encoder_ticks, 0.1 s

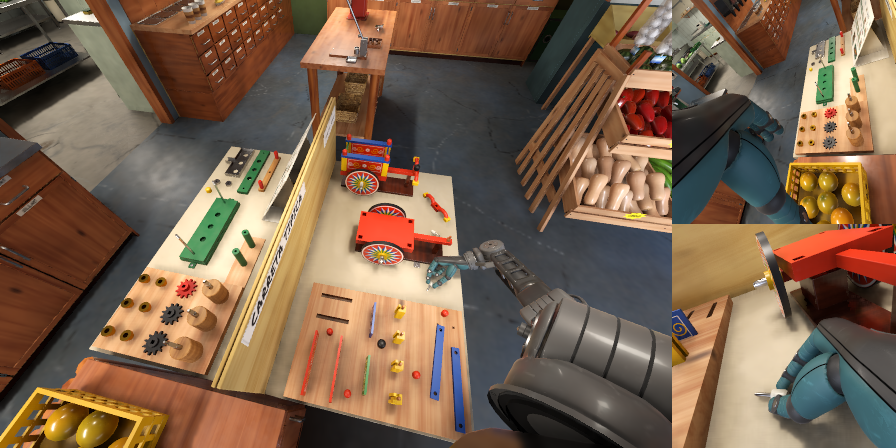R joints -23 37 30 45 110 -85 -64, 190 -543 863, -3 77 -64, 100 4 0, 1, tips 16 35 125, 16 59 126, 6 44 70, -10 41 62. L joints 39 76 5 113 97 -98 2, 420 401 1453, 0 0 -100, -88 47 0, 96, tips 15 12 123, 21 -106 124, 4 -106 125, -13 -107 122. Torso joints 639. Base. Head -48 55. Camera 209 -54 1713, 39 -43 -81, -74 -67 0
1789,2466,2385,2560,3305,1082,1317,1,16,35,125,16,59,126,6,44,70,-10,41,62,2497,2915,2103,3334,3152,929,2071,96,15,12,123,21,-106,124,4,-106,125,-13,-107,122,639,0,0,2048,1507,2669

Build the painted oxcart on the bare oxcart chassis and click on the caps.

1789,2465,2385,2561,3305,1083,1316,0,16,44,123,17,50,123,6,44,67,-10,41,59,2497,2916,2102,3334,3152,929,2071,96,15,12,123,21,-106,124,4,-106,125,-13,-107,122,639,0,0,2048,1507,2669
